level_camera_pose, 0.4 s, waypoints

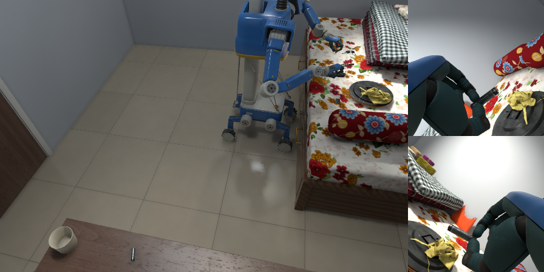R 816 1177 1590, 60 79 14, 77 -62 18, 0, tips 18 36 106, 19 56 108, 6 45 63. L 906 1180 1877, 41 79 -46, -53 62 58, 0, tips 18 -35 106, 19 -55 108, 7 -44 63. Base. Camera 1429, -5 73 68, 100 6 0
R704794648560579514577438518000t500500500i500500500m500500500 L726795719541579454447562558000t500500500i500500500m500500500 B500500500

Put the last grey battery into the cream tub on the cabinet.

R704770648560579514577438518000t500504498i501496498 L727770719t501495498i501506497
